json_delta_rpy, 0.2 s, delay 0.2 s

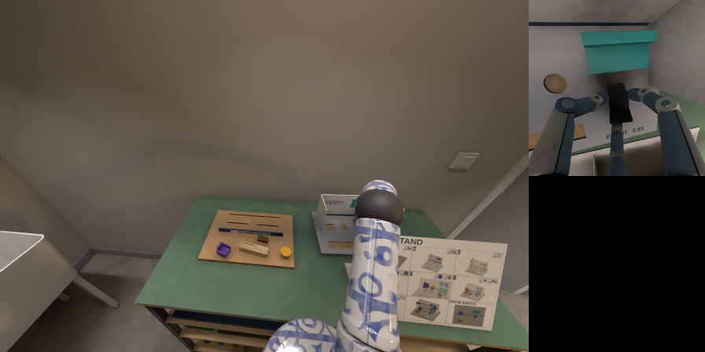R 615 -282 927, 17 -22 -96, -51 -85 11, 29, tips 0 -21 146, 24 13 148, -17 10 147. Base. Camera 27 159 1621, 81 8 -58, 10 -100 0

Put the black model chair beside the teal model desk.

{"arm": {"position": {"x": -0.6, "y": 1.6, "z": -0.7}, "grip": 0.10}}
